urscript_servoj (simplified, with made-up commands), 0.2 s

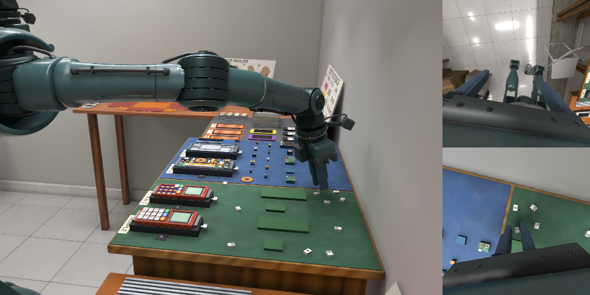R joints 95 67 -116 54 -83 61 31, 498 -645 34, 18 -18 -97, -70 -72 0, 19. L joints 122 49 -90 124 -58 98 -102, 313 162 269, 0 0 -100, 0 -100 0, 110. Torso joints 370. Base. Camera -349 -828 428, 83 44 -34, 47 -88 0
right: servoj([1.6639, 1.1730, -2.0320, 0.9366, -1.4544, 1.0687, 0.5452])
right: rq_move(212)
left: servoj([2.1370, 0.8476, -1.5667, 2.1721, -1.0158, 1.7038, -1.7763])
left: rq_move(0)
set_torso([0.370])
set_base([0.000, 0.000, 0.0000])

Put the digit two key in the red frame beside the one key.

right: servoj([1.6604, 1.1735, -2.0331, 0.9402, -1.4570, 1.0630, 0.5483])
set_base([0.000, 0.000, 0.0003])
